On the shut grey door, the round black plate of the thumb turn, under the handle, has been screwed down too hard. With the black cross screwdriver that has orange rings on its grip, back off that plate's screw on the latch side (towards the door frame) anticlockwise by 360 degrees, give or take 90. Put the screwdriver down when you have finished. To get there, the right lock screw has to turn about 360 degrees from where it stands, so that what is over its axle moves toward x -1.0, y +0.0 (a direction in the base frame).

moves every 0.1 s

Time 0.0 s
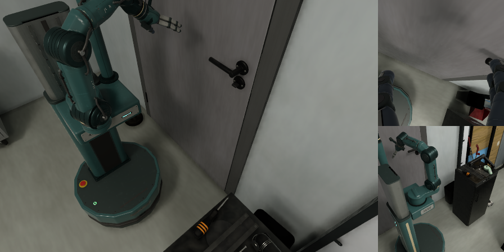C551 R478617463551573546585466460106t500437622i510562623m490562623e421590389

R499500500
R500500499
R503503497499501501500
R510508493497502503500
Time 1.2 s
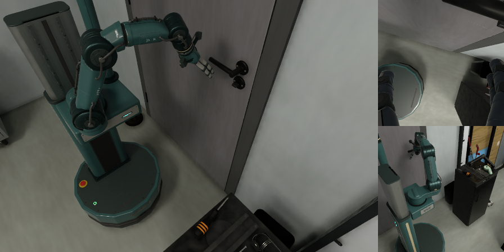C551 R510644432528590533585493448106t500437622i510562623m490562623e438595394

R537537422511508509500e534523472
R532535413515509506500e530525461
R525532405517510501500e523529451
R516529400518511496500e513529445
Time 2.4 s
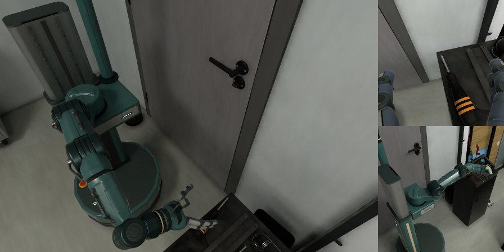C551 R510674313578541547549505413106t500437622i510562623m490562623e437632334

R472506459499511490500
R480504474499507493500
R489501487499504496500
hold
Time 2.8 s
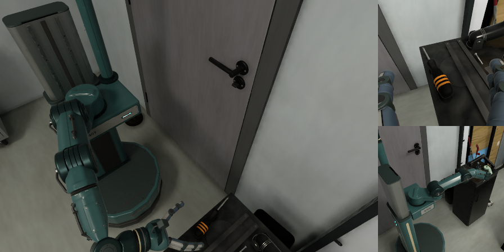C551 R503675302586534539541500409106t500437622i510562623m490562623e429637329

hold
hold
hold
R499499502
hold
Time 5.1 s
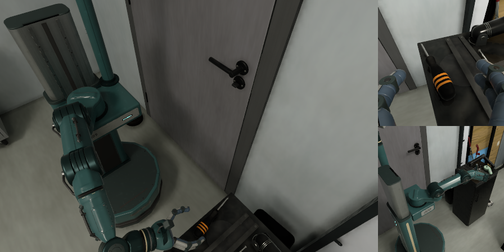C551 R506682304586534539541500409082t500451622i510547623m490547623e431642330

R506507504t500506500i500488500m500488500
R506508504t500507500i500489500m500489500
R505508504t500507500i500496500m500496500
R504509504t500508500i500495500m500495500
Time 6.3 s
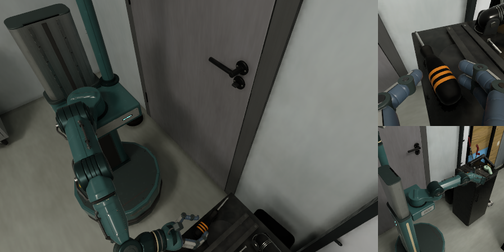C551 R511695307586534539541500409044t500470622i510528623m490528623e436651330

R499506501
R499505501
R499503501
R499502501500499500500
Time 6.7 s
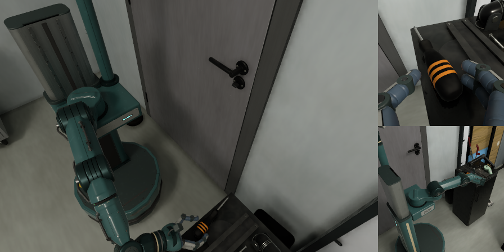C551 R511697307586534539541500409047t500469622i510530623m490530623e436652330

hold
R500500501500500500500
hold
R499498501t500505500i500495500m500495500
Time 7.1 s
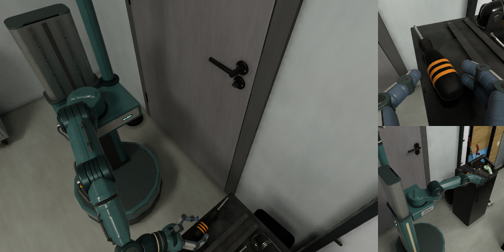C551 R511698307585534539542500409047t500469622i510530623m490530623e437654330

hold
R499499501t500505500i500495500m500495500
Rt500505500i500495500m500495500
Rt500505500i500495500m500495500
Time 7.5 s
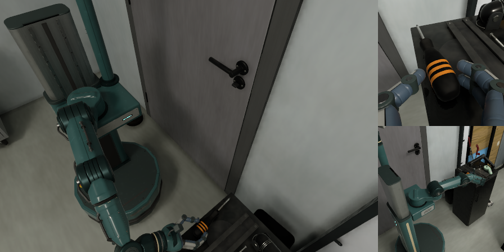C551 R511697307585534539542500409035t500475622i510524623m490525623e436653330

Rt500505500i500495500m500495500
Rt500505500i500495500m500495500
Rt500500499i500495500m500501500
Ri500495500
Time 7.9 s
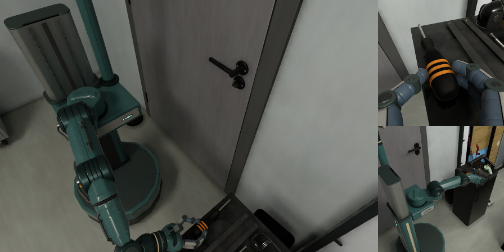C551 R511697307585534539542500409030t500477622i510518623m490524624e436653330

Rt500499500i500495500
Ri500495500m500499500
Ri500495500m500499500
Ri500495500
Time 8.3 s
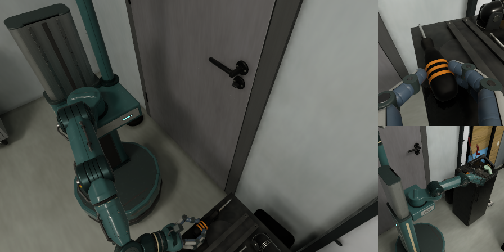C551 R511697307585534539542500409029t500476623i510514623m490523623e436653330

Rt500506499i500497499m500496499
Rt500513496i500493497m500492498
Rt500513496m500491498
R500490503t500514495i500491496m500490497
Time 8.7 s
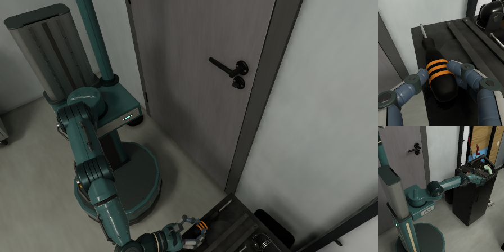C551 R511697307585534539542500409025t500479622i510513623m490522623e436653330

R501473505500500501500t500515494i500489495m500488496
R502459511499499502500t500516494i500488495m500488496
R503453519499499504500t500517494i500487495m500487497
R505454527499499506500t500519492i500486494m500485496
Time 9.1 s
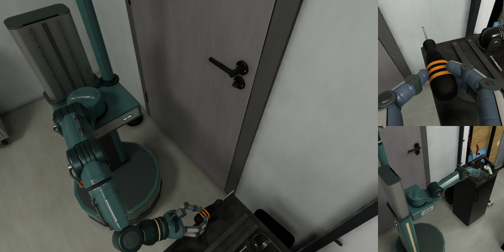C551 R513680313583539539542501409023t500479622i510512622m490521622e435637333

R506459536499499507500t500522491i500484493m500484495
R505467543498499509500t500524490i500483493m500482494
R503473548496499511500i500483492
R500479552495499512500t500523490
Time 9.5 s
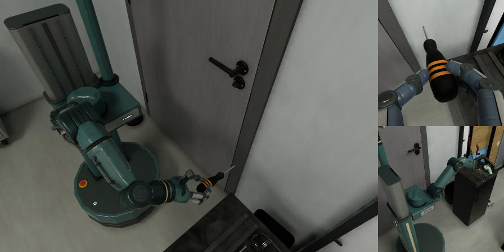C551 R514667332577552537542503410022t500480622i510512622m490521623e434617346

R496485554494500513500i500482492
R491491553491502513500
R486495551488503512500
R483498546486504510500
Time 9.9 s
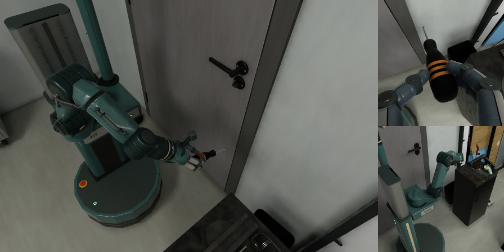C551 R509664354567570525539495408022t500480622i510512622m490521622e427602365

R482500538485505507500
R484500528486504504500
R489499519489503501500
R493498510493503499500
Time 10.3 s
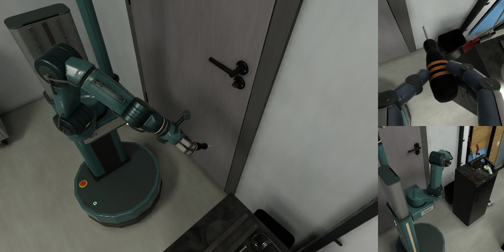C551 R503664365565575506533479408022t500480622i510512622m490521622e418595376

hold
R498499501499500500500
hold
hold
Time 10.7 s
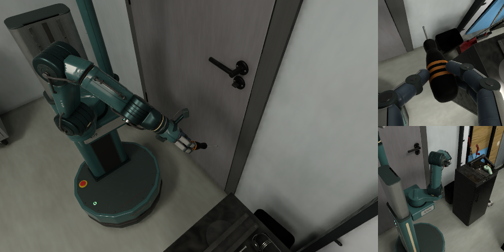C551 R503664365566575505532477408022t500480622i510512622m490521622e417595378

R499502509497499499500
R499504519493499498500
R501503523490499494500
R503501521489500491500
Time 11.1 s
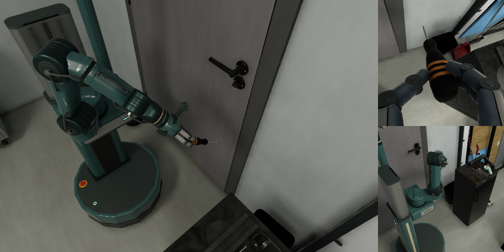C551 R504666372570571497532465412022t500480622i510512622m490521622e416594380

R503497517492500490500
R505494514497499490500
R505492511499498490500
R506490510500497489500
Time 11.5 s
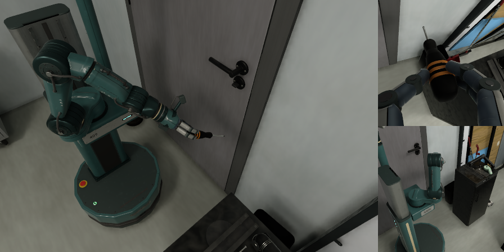C551 R506664377579561494527456414022t500480622i510512622m490521622e414596381

R508490514503496489500
R508491518505495490500
R508491521508493489500
R508492524511492488500
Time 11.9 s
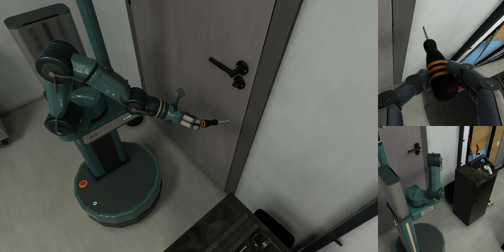C551 R510659385588548504527458413022t500480622i510512622m490521622e415596381

R506494524513491490500
R504496522514490492500
R503499519515490495500
R502502516516491498500
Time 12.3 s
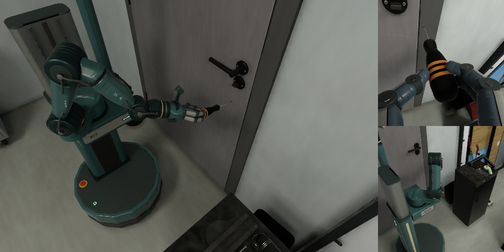C551 R512658395590534526535474410022t500480622i510512622m490521622e420598381

R503504512516492500500
R505505509515493501500
R511505511511495502500
R516503515506497502500
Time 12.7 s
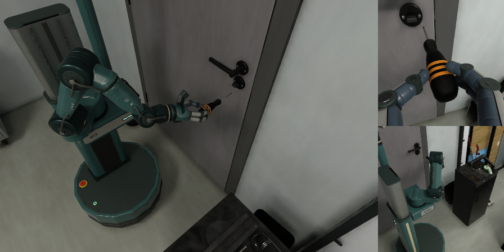C551 R515660400586529541545494411022t500480622i510512622m490521622e428600379

R516501514
R512500511
R505499506
hold
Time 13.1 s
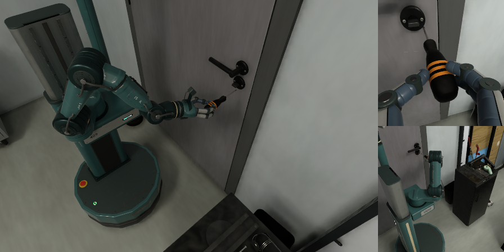C551 R521661406585529543546496411022t500480622i510512622m490521622e433601381

hold
hold
R499499500
hold
hold
R498498499
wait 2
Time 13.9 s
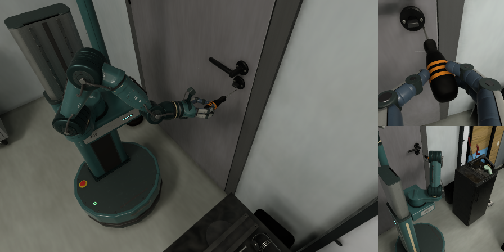C551 R521660405586529543546496411022t500480622i510512622m490521622e433601381

hold
R501498502
R504497504
R506497506
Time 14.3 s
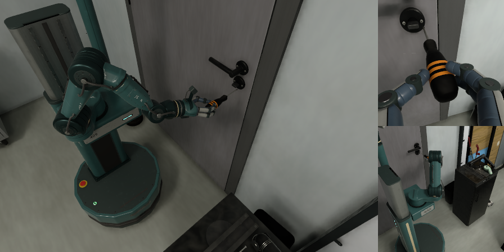C551 R522660406585529543546496411022t500480622i510512622m490521622e433601381

R506498506
R505498506
R504498505
R503499504
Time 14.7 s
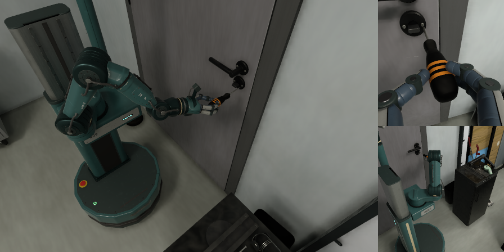C551 R525659409585529543546496411022t500480622i510512622m490521622e435602382

R503499504
R502499504
R502499503
R502499503
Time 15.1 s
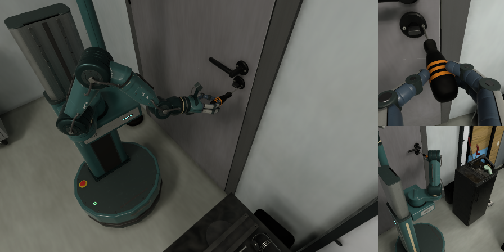C551 R527660410586529543546496411022t500480622i510512622m490521622e437602383

R502499503
R502499503
R502499503
hold
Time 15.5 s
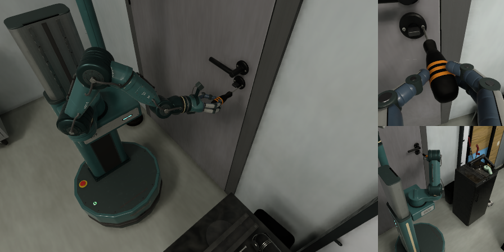C551 R527659411586529543546496411022t500480621i510512622m490521622e438603384

hold
R502499503
R503499504
R504499505m500481493
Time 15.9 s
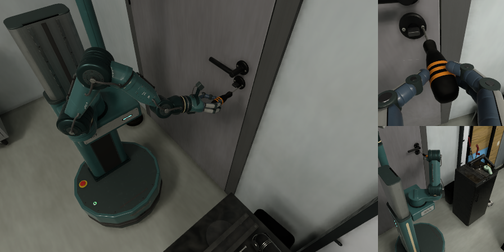C551 R528659411586529543546496411022t500480621i510512622m490521622e438603384

hold
R504500506499500498500
R505499507497500497500
R504499507494500495500
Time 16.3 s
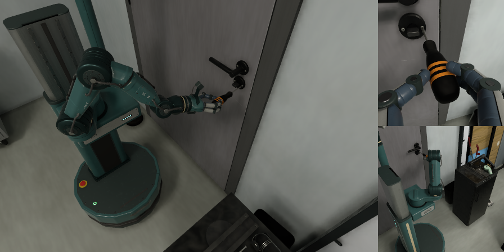C551 R528659411587528541545492411022t500481621i510513622m490521622e438603384

R504499508492500493500
R505500508490500491500
R505499508487499489500t500521491m500480493
R505500508486499488500t500521491i500482492m500481494
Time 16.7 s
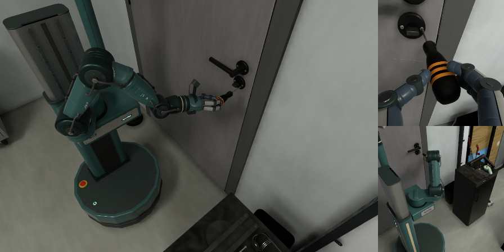C551 R528659411590522538543472414021t500482620i510513623m490522622e438604385

R505502508486499487500
R505501508485500487500
R504500508485500487500t500518493m500478493
R504500508485500487500
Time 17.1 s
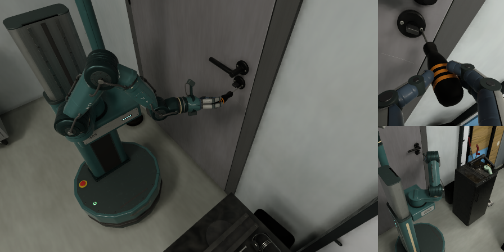C551 R528659412593512534535448422017t500486619i510510622m490525623e440606387

R505501507485499487500
R504500507484499488500
R504500508484500487500
R504501508485500487500
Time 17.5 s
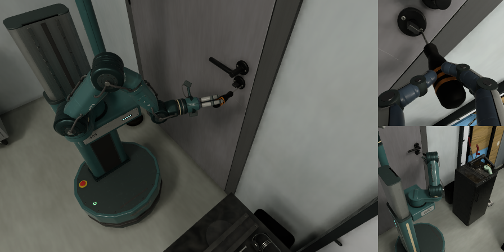C551 R528659413595501532523427435014t500488618i510507620m490527624e443609389

R504501507485500487500t500513495i500490496m500474491
R505500506485499487500
R505500506485499488500
R505500507485500488500
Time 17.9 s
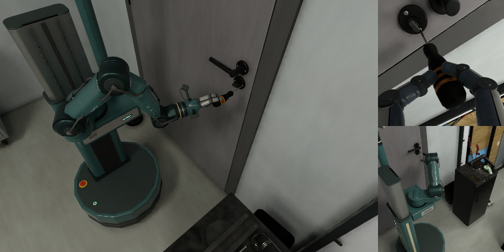C551 R528659413594491534508412452014t500488618i510507621m490527624e447614389

R504501508485500487500
R505501507486499487500
R505500506486499488500t500513495i500488495m500475492
R505500507487500489500
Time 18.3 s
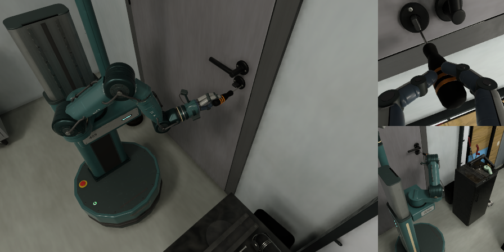C551 R528659413591482536493405469014t500489618i510507621m490527624e450618389

R505501507489500490500
R504500507492500493500
Rt500511496i500494498m500475492
Rm500474492
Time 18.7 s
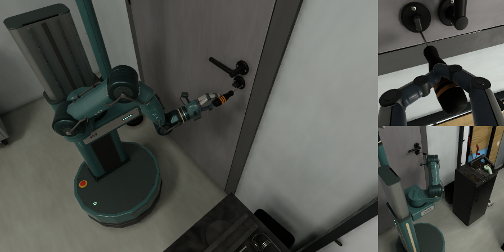C551 R528659414590477538484403480005t500492617i510498618m490525624e452621389

hold
Rt500511495i500495497m500473491
R503500504498499497500
R503500505494499494500
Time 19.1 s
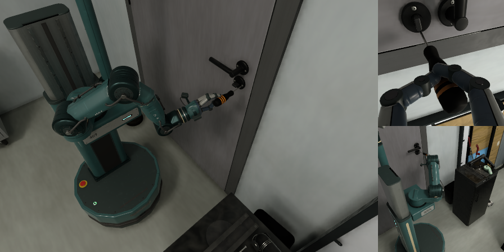C551 R528660414589475539481403482005t500493617i510498618m490525624e452622389

R503500505490499491500
R503500504487499488500
R502500505485500487500
R502500505485500487500
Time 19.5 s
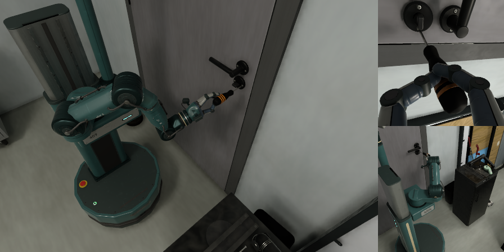C551 R528660414584469544465406501005t500493617i510498618m490525624e455626387

R503500505485499487500
R503500504485499487500
R502500505485499487500
R503500505485499487500
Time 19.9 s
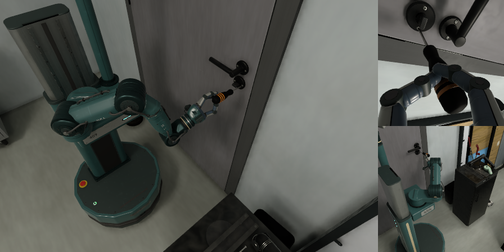C551 R528660414577463552447417520004t500493617i510498618m490525624e457630384

R503500504485499487500
R503501504485499487500
R501501502485500487500t500510496i500492496m500488496
R499500501485500487500i500491496m500495499
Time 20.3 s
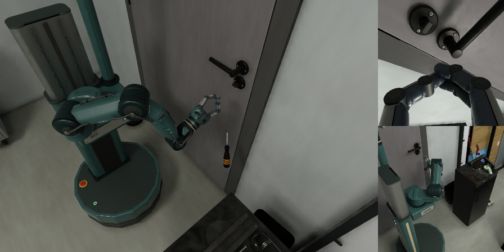C551 R529661416569461561432436536000t500498616i510499618m490503618e459634382

R497498499503500503500t500493507i500504505m500506506
Rt500494506m500505505
R498499501504500503500t500496505m500503504
Rt500501502i500501501m500498502
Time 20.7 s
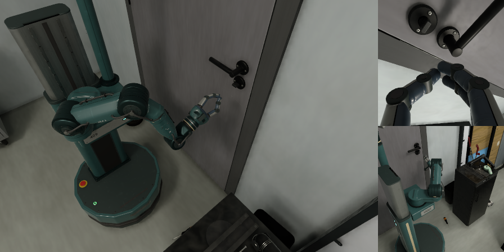C551 R529661416571462559436430532000t500492622i510503623m490507623e459633382

Rt500504500m500496500
R499499499t500505498i500496499m500496499
Rt500514493i500489495m500490495
Rt500521487i500483490m500484491
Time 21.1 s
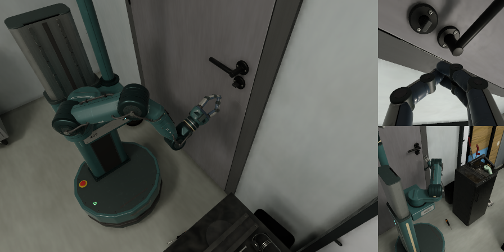C551 R529661416571461559436430532000t500497621i510501623m490502622e459633382

Rt500520487i500483490
Rt500513492i500489494m500490495
R502508501496501502500t500501500i500500501m500500501
R507520501491504506500t500470509i500528508m500527508
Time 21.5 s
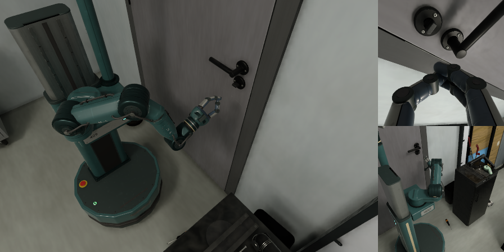C551 R530662416572464559437430534000t500500620i510498621m490501622e459633382

R509528501487505508500t500447507i500557505m500548506
R509531500486505509500t500444503m500551502
R508532498486505510500t500460495i500538497m500538496
R507532497485505510500t500478494i500522494m500524494
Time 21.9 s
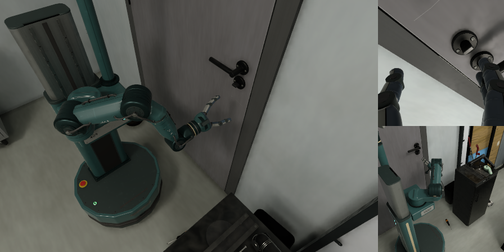C551 R535678416581488558450433555097t500443625i510554627m490554626e460634382

R505533497484505510500
R504533496484504510500t500496498i500506497
R503533494485504510500m500502499
R501533493485503510500
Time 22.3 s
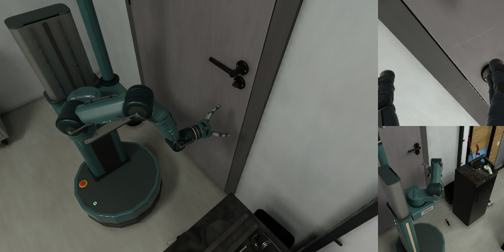C551 R537693413584513553463442573106t500437622i510562624m490562623e462635383

R499532491485503510500
R498531490484502510500
R497531490484502511500
R496530489485501511500
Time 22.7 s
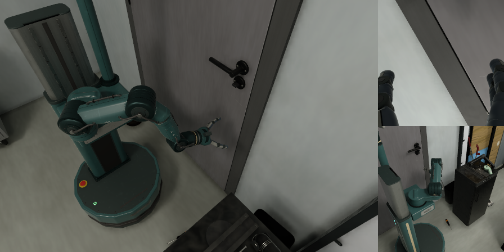C551 R537708409581537545473456586106t500437622i510562623m490562623e464636383

R494529487485501511500
R492529486485501511500
R491528485485500511500
R490526485485499511500
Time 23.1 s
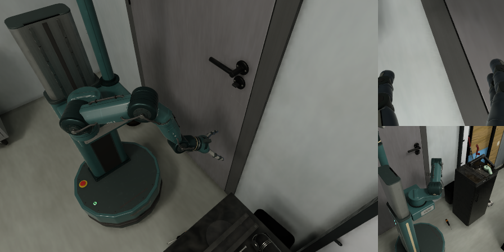C551 R534722402574558534478473594106t500437622i510562623m490562623e465637383

R488525485485499512500
R487524484486499512500
R486522483486499512500
R485521482486499513500
